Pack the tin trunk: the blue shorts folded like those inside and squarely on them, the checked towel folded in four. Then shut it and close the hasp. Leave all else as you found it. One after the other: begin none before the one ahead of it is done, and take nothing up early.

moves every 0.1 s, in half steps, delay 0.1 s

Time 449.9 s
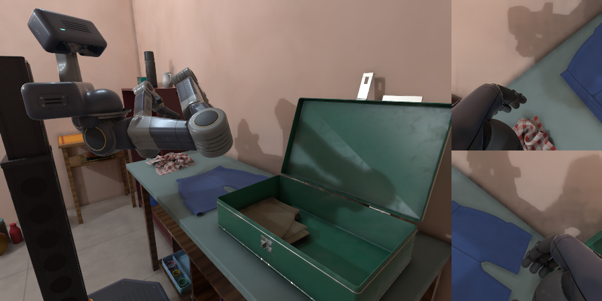C516 R484554475496600497581505559047t515516624i521578625m504577625r487578622l472580609e489531393 L431561542500600500420500441096t515512623i521394624m504394625r487393622l472396602e422556471

L496498502
R497488499e500490500 L497488499e500490500
R497472499e500474500 L497472499e500474500
R497458499e501460502 L497460499e501460502
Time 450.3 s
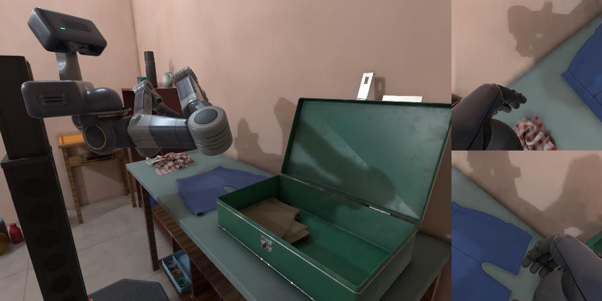C516 R484550475496600497581505559047t515516624i521578625m504577625r487578622l472580609e489528393 L431557542500600500420500440096t515512623i521394624m504394625r487393622l472396602e422553471

R496452500e501458502 L496454502e502456504
R496456502e501458502 L496456502e501458502
R496466502e500464500 L498466501e497466499
R498482501 L497484499e496482497
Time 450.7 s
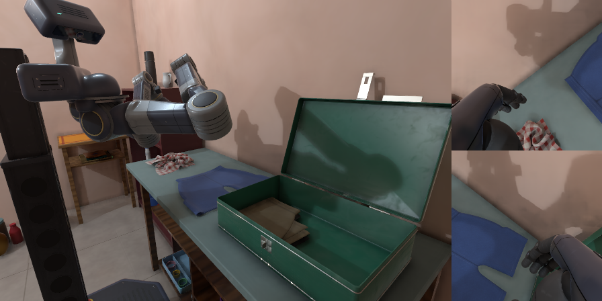C516 R484542476496600497581505559047t515516624i521578625m504577625r487578622l472580609e489519393 L431549543500600500420500441096t515512623i521394624m504394625r487393622l472396602e422544471

hold
hold
hold
R496498500
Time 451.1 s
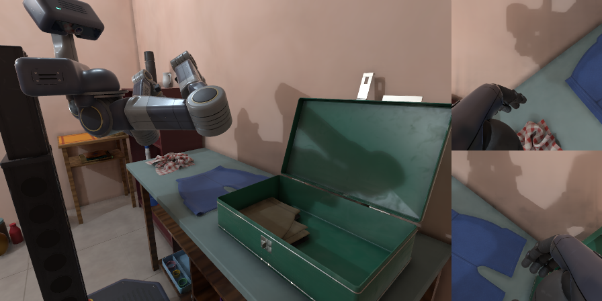C516 R484542476496600497581505559047t515516624i521578625m504577625r487578622l472580609e489518393 L431549542500600500420500441096t515512623i521394624m504394625r487393622l472396602e422543471

R496500502 L498500501t500498501i500502501m500502500r500503500l500502501
R513516509 L512512503t500495501m500501500e494496483
R537534520 L533530504t500499500i500501500m500502500l500501500e487498473
R549544527 L544540503t500495501i500503501r500503500l500502501e483514475
R552548528501500497500 L546542504t500489503i500506502m500504501r500505500l500503502e484526486
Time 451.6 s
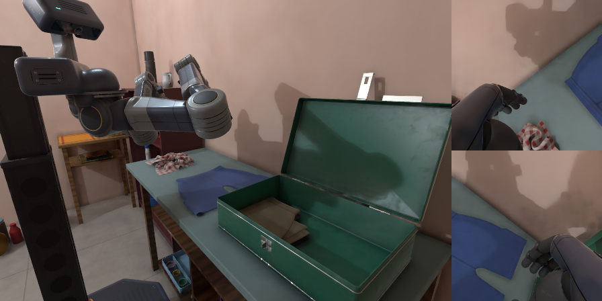C516 R491548479495600497581506559047t515516624i521578625m504577625r487578622l472580609e489523393 L438555543499600500420499441096t515508624i521397625m504396625r488397622l472398603e419544467

R549548527 L545542505t500497500i500505500m500505500l500501501e485528492
R547546528 L542540504t500498500r500505500l500502501e486526494
R549544527503500496500 L542540504t500501499i500501499m500504500r500503500l500503501e487524495
R549546527 L545542505t500498500m500501500r500504500l500505502e489524501
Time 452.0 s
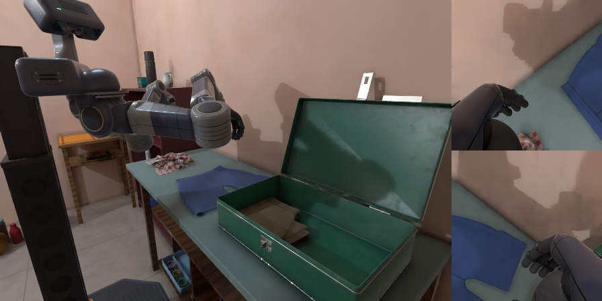C516 R501558485496600497581505559047t515516624i521578625m504577625r487578622l472580609e489528395 L447563544499600500420499441086t515503625i521402625m504401625r488403622l472401605e416549465

R549548527 L545542505t500489501i500506501m500504500r500503500e492520502
R549546527 L544540503t500497500i500505500m500504500r500505500l500504502
R549546527 L542540504t500499499i500504500m500505500
R549546527503500496500 L542540504501502497500t500501499i500503500m500505500r500505500l501504502
